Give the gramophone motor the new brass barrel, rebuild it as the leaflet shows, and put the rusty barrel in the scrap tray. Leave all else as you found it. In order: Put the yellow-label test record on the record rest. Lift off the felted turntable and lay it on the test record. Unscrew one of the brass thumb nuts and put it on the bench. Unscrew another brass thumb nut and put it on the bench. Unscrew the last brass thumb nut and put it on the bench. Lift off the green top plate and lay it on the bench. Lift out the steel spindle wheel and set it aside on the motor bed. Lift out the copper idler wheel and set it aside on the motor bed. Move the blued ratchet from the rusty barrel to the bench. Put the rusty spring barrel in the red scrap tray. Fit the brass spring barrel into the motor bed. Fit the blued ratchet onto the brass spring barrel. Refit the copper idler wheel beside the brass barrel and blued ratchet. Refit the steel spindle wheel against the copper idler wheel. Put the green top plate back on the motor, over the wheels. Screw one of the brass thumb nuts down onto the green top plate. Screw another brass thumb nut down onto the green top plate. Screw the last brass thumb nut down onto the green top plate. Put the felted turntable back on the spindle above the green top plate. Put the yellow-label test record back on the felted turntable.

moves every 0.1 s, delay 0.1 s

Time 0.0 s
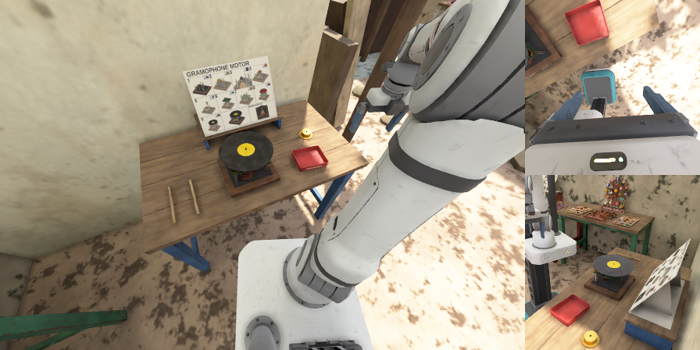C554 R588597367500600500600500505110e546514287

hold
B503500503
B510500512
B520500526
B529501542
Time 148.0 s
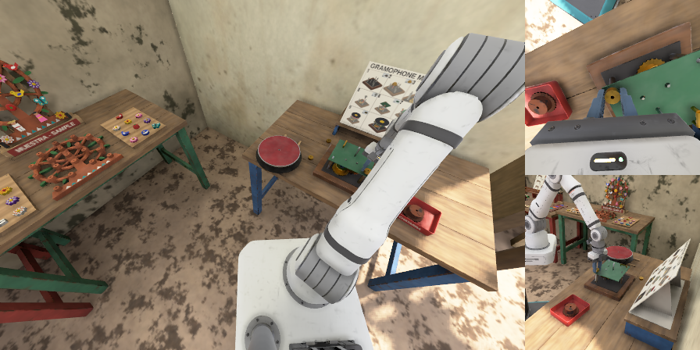C554 R614657368500600500437500578026e573532316

hold
R500502500500523500500
R500502500500542500510
R500502500500535500509
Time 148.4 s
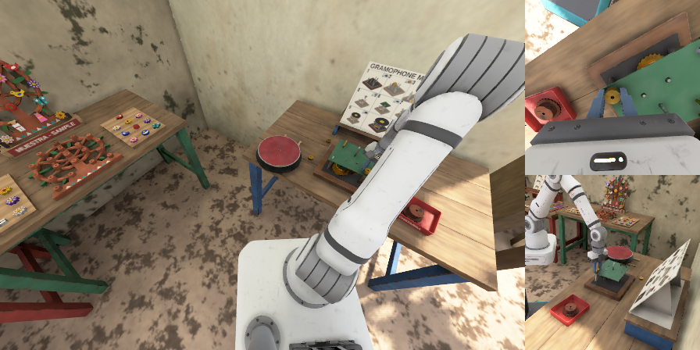C554 R614657369500600500454500589026e573532317

hold
hold
R501499499
R509499498
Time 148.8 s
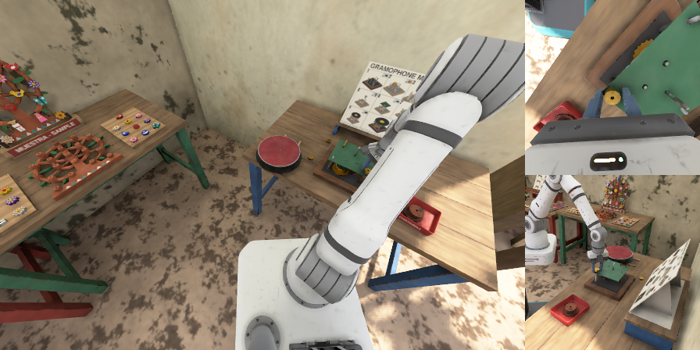C554 R614657369500600500473499596035e574532317

R516500497
R517500492
R513500486
R507500479499500500500
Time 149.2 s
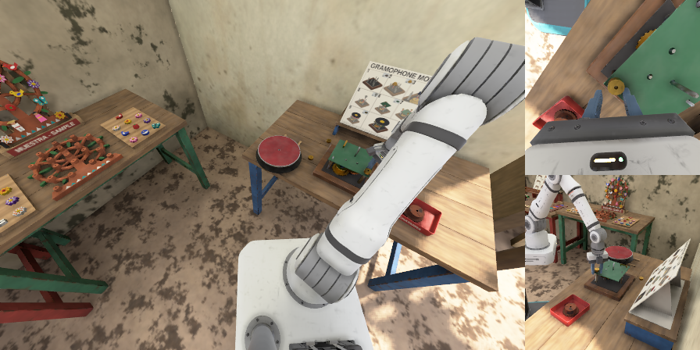C554 R619657367500600501473499596037e576533316

R499500478
R489500483
R482500488
R477500493
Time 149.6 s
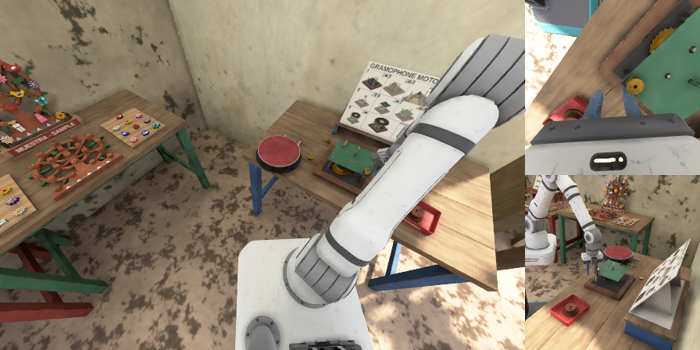C554 R619657360500600500474500597035e576531313

R477500499
R481500507
R485500515
R493500521
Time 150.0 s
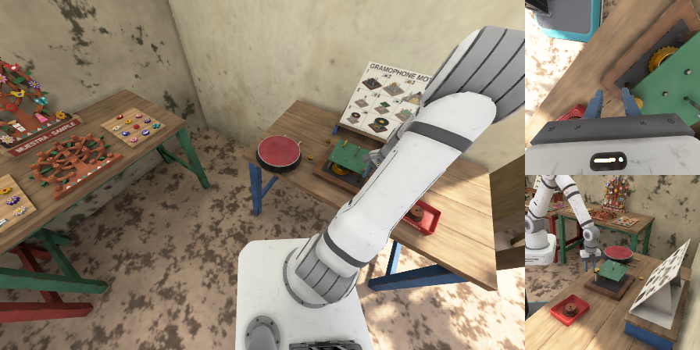C554 R611657360500600499474500596035e572529312

R501499521
R511499518
R520499513
R524499506
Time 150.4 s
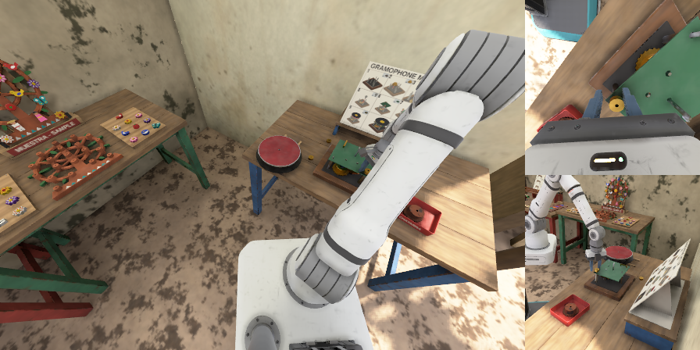C554 R611657366499600499473500596036e572531315

R521499501
R517499494
R514499486
R507499479
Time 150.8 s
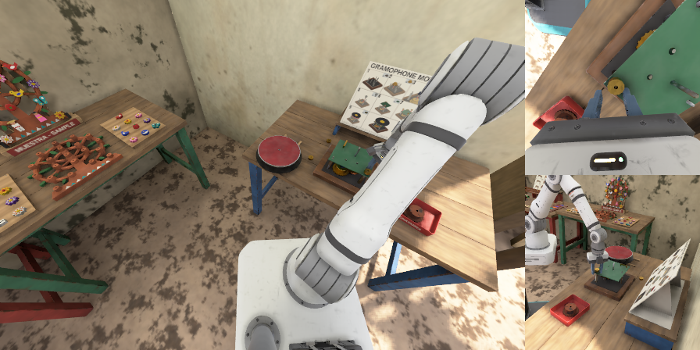C554 R619657367500600500474499596036e576533316

R498499478
R489500483
R482500488
R477500494
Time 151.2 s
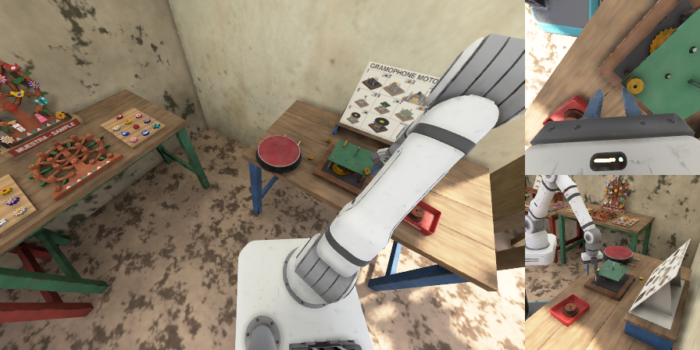C554 R620657360500600500474500597035e576531312

R477500499
R481500507
R485500515
R493500521
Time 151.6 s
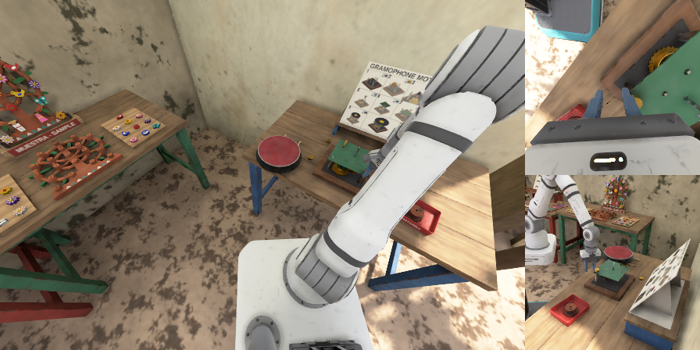C554 R612657359500600499474500596034e572529312

R501499522
R511499518
R520499513
R523499506
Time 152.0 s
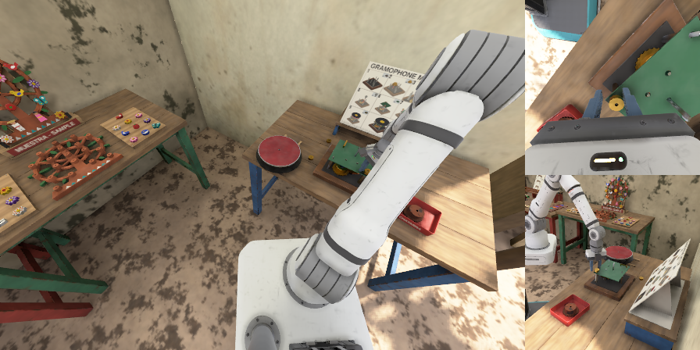C554 R611657366499600499473500596036e572531315

R521499501
R517500494
R514500486
R508500479
